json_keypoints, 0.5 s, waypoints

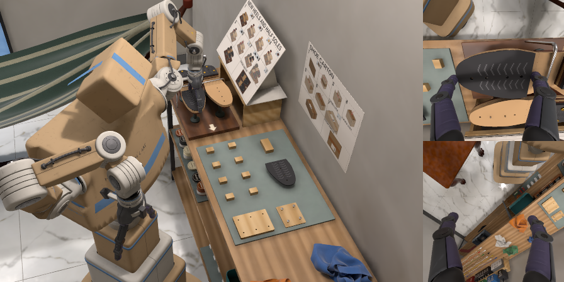R 279 -238 500, 0 0 -100, 0 100 0, 126, tips 0 -74 146, 0 74 147. L -83 631 155, -3 3 -100, -75 66 4, 126, tips 0 77 145, 0 -74 145. Base. Camera 818 -795 1619, -35 61 -72, 86 51 1
{"right": {"points": [278.8, -238.0, 620.3, 278.6, -311.4, 500.4, 278.6, -165.3, 500.1], "thumb": [0.0, -74.4, 146.1], "index": [0.0, 73.7, 146.7]}, "left": {"points": [-80.1, 627.7, 274.7, -138.2, 679.2, 157.7, -28.0, 583.5, 152.0], "thumb": [0.0, 76.7, 144.9], "index": [0.0, -74.1, 145.3]}, "base": [0.0, 0.0, 0.000]}

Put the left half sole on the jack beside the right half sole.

{"right": {"points": [278.9, -237.9, 620.3, 278.7, -311.2, 500.4, 278.7, -165.1, 500.2], "index": [0.0, 73.6, 146.8]}, "left": {"points": [-80.0, 627.7, 274.5, -138.2, 679.4, 157.6, -28.1, 583.6, 151.6], "thumb": [0.0, 82.0, 141.8], "index": [0.0, -82.1, 141.8]}, "base": [0.1, -0.1, 0.000]}
